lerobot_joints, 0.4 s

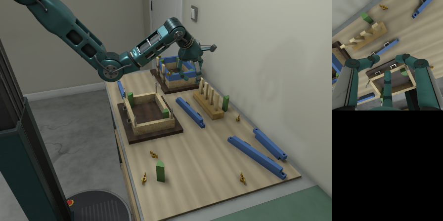R joints 7 29 95 25 -81 145, 611 -20 242, 18 -1 -98, -84 -52 -15, 43, tips 0 -30 153, 26 15 153, -26 15 152. Torso joints 837. Base. Camera 216 -878 709, 25 79 -56, 95 -31 -2
{"j1.pos": 7.2, "j2.pos": 29.3, "j3.pos": 94.9, "j4.pos": 24.6, "j5.pos": -81.4, "j6.pos": 145.0, "grip.pos": 29, "thumb_x.pos": 0.0, "thumb_y.pos": -30.2, "thumb_z.pos": 152.6, "index_x.pos": 25.9, "index_y.pos": 15.0, "index_z.pos": 152.7, "middle_x.pos": -25.8, "middle_y.pos": 14.9, "middle_z.pos": 152.4, "t1.pos": 836.9, "forward.pos": 0.0, "left.pos": 0.0, "turn_left.pos": 0.0}

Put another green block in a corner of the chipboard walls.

{"j1.pos": 7.2, "j2.pos": 39.6, "j3.pos": 76.0, "j4.pos": 36.1, "j5.pos": -67.9, "j6.pos": 126.2, "grip.pos": 29, "thumb_x.pos": 0.0, "thumb_y.pos": -29.7, "thumb_z.pos": 152.9, "index_x.pos": 25.7, "index_y.pos": 14.8, "index_z.pos": 152.7, "middle_x.pos": -25.5, "middle_y.pos": 14.7, "middle_z.pos": 152.4, "t1.pos": 836.8, "forward.pos": 0.0, "left.pos": 0.0, "turn_left.pos": 0.0}
